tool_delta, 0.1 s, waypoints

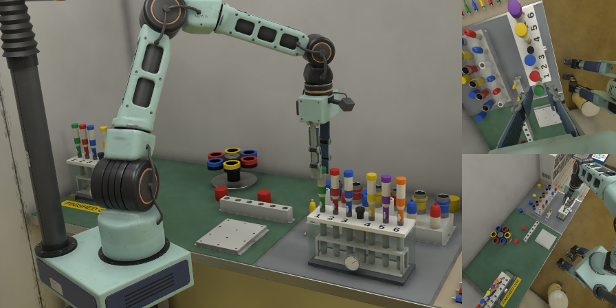R 174 533 1418, 0 100 0, -53 0 -85, 32. Base. Camera 1640, -2 32 95, 100 7 0

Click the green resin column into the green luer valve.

R500500460499500499538 B500500500
